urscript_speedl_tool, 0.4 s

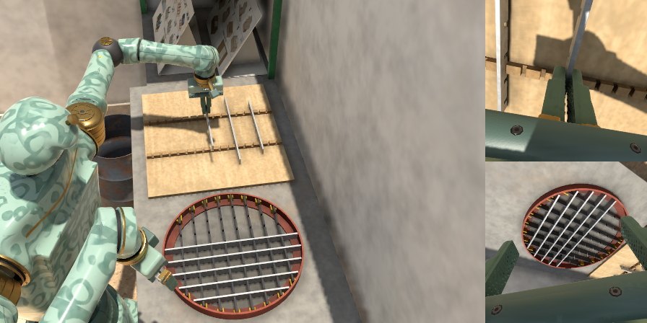R -158 865 501, 14 96 24, -80 -3 60, 110. L -88 1090 1240, 1 100 0, -99 1 -17, 5. Base. Camera 1176, 2 74 68, 100 -3 0

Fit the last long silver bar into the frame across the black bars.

speedl(in_tool([0.000, 0.000, 0.000, 0.00, 0.00, 0.00]), a=5) # right
rq_move(0) # right
speedl(in_tool([0.191, -0.005, -0.027, 0.00, 0.00, 0.69]), a=5) # left
rq_move(255) # left
set_base([0.000, 0.000, 0.000])
